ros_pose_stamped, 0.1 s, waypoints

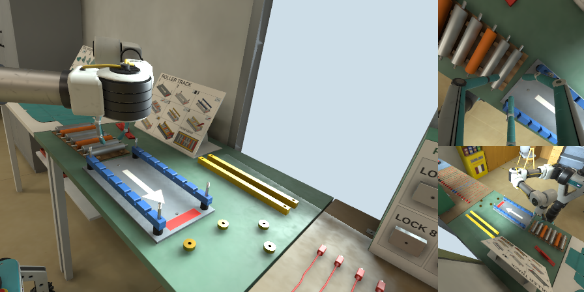R 459 -38 83, 0 0 -100, 31 -95 0, 60, tips 0 -37 199, 32 18 199, -31 19 199. Base. Camera 210 -890 453, 62 68 -38, 77 -62 16
pose: {position: {x: 0.4588, y: -0.0381, z: 0.0829}, orientation: {x: 0.988, y: 0.155, z: 0.000, w: 0.001}}
gripper: {position: 0.0603}
thumb: {thumb_x: 0.0000, thumb_y: -0.0368, thumb_z: 0.1992}
index: {index_x: 0.0316, index_y: 0.0181, index_z: 0.1993}
middle: {middle_x: -0.0313, middle_y: 0.0186, middle_z: 0.1990}
base: {forward: 0.0000, left: 0.0000, turn_left: 0.000}

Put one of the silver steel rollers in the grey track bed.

pose: {position: {x: 0.4602, y: -0.0242, z: 0.0765}, orientation: {x: 0.994, y: 0.111, z: 0.001, w: -0.003}}
thumb: {thumb_x: 0.0000, thumb_y: -0.0370, thumb_z: 0.1993}
index: {index_x: 0.0323, index_y: 0.0183, index_z: 0.1993}
middle: {middle_x: -0.0315, middle_y: 0.0188, middle_z: 0.1990}
base: {forward: 0.0000, left: 0.0002, turn_left: 0.000}
